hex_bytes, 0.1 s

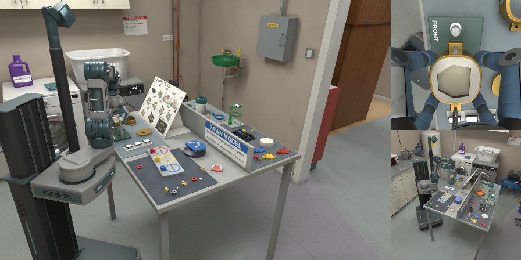R -456 688 1535, 0 100 -1, 98 -1 -22, 84, tips 0 -52 157, 51 0 157, 0 51 157, -52 0 157. Base. Camera 1667, 1 44 90, 100 -3 0

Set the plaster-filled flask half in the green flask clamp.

8027FB8AB80080080091D8008008008008008007F380180A800800800800800800
